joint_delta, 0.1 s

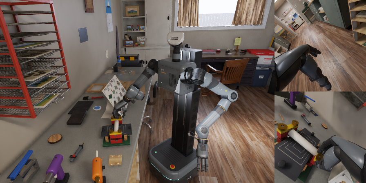R joints 33 27 -48 113 5 -106 81, 546 -80 867, 1 0 -100, 90 -44 1, 28, tips 17 25 123, 25 68 125, 6 70 125, -13 41 58. L joints -52 36 -9 116 -21 -43 83, 241 436 634, 0 0 -100, -71 -70 0, 96, tips 17 13 122, 29 -106 123, 6 -107 125, -18 -107 121. Torso joints 605. Base. Camera 1058 924 1568, -51 -76 -41, -82 57 -4

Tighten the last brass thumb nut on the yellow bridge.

R500500500500500500500504t500498500i501503500m500502500r500499506 B500500500
